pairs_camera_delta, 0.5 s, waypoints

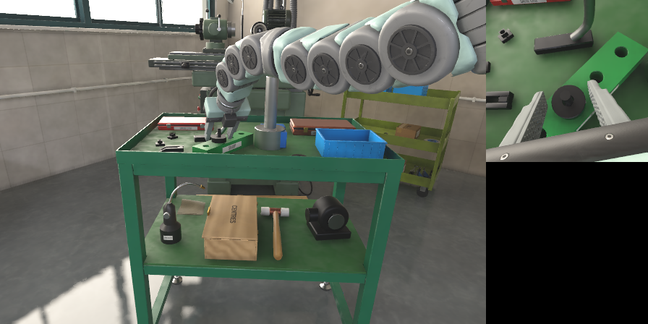R -70 -80 940, -24 47 85, 94 -10 32, 56. Base. Camera 316, 2 -93 -35

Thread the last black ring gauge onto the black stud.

position x=+23 y=-22 z=-33 rotation rx=-0.3 ry=+3.3 rz=+1.2 grip=+4 | base forward=+0 left=+0 turn_left=+0.0
